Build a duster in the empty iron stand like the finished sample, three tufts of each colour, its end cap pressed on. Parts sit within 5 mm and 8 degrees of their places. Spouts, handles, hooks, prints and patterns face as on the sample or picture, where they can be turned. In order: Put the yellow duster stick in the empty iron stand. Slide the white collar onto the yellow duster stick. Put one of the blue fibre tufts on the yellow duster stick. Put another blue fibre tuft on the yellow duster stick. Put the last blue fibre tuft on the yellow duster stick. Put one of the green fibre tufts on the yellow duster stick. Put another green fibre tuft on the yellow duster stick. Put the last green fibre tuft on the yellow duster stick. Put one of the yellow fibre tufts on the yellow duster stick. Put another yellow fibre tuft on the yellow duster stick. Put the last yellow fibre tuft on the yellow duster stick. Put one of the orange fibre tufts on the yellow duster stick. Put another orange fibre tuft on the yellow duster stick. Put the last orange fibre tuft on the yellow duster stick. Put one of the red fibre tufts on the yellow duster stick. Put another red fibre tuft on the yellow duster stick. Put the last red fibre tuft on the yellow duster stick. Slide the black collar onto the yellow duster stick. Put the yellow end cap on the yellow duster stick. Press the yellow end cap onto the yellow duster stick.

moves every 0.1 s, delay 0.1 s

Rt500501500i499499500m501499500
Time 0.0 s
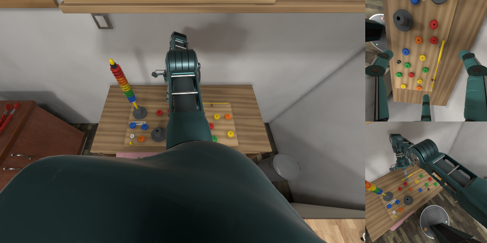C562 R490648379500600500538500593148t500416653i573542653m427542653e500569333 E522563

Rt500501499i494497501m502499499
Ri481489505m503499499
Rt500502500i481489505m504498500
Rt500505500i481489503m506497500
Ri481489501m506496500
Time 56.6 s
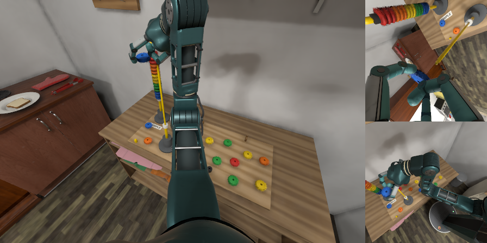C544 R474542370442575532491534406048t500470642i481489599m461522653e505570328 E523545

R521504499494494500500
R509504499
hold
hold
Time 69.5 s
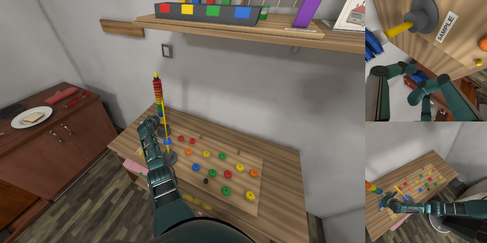C544 R447660405466579551442526423047t500470642i481489599m462522653e481622301 E523545

R500448487497494494500
R501446486496492495500
R503445486496491495500
R505444487497490496500
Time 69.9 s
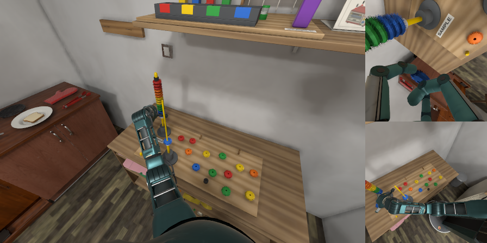C544 R447639400468583545452527417047t500470642i481489599m462522653e480620302 E523545

R508444488497490496500
R511444490497490497500
R514445491498490498500
R517446492498489499500
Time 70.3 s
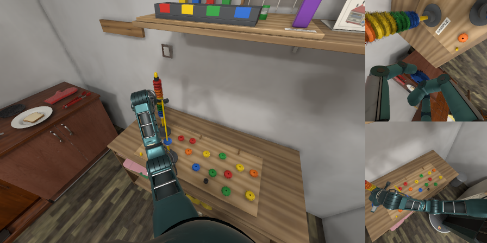C544 R450615394467587537465526410047t500470642i481489599m462522653e481613308 E523545

R522448492499490500500
R525450491499490502500
R530453487500490504500
R534457483500489505500
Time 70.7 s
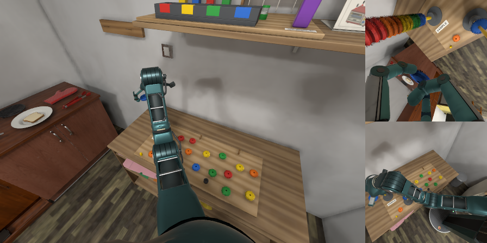C544 R459594390461587531479525405047t500470642i481489599m462522653e486603316 E523545

R537464477500488507500
R539472472501488508500
R538483469501488508500
R534492468500489507500
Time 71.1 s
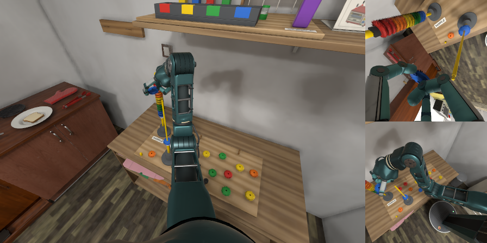C544 R474580380448582525493525404047t500470642i481489599m462522653e501597321 E523545

R524499475499492506500
R514504483499496504500
R505505492499498502500
hold
